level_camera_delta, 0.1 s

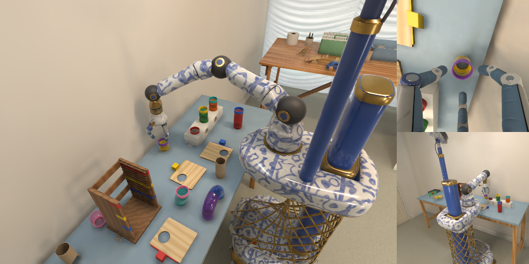R -233 800 921, 0 100 0, -67 0 74, 68, tips 0 -42 146, 36 21 147, -37 21 147. Base. Camera 903, -3 65 76, 100 5 0

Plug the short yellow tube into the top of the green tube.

R501509501499500500500t500500500i500500500m500500500 B500500500
